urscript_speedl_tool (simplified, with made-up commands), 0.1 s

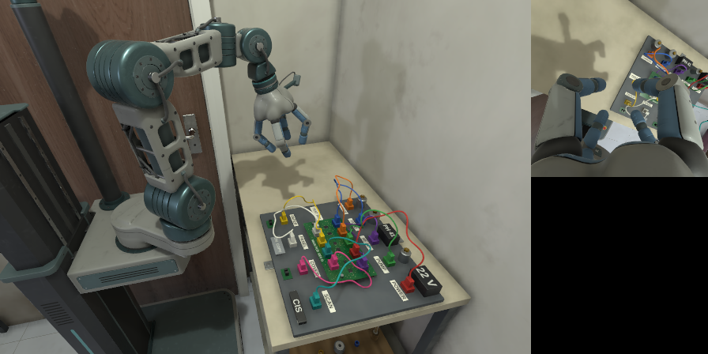R 42 343 674, 29 96 6, -7 8 -99, 67, tips 0 -43 158, 42 0 157, 0 42 158, -42 0 157. Base. Camera 562, -3 56 83, 100 5 0

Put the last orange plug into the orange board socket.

speedl(in_tool([-0.018, -0.220, 0.029, -0.05, -0.35, -1.47]), a=5)
rq_move(143)
set_thumb([0.000, 0.000, 0.000])
set_index([0.000, 0.000, 0.000])
set_middle([0.000, 0.000, 0.000])
set_ring([0.000, 0.000, 0.000])
set_base([0.000, 0.000, 0.00])
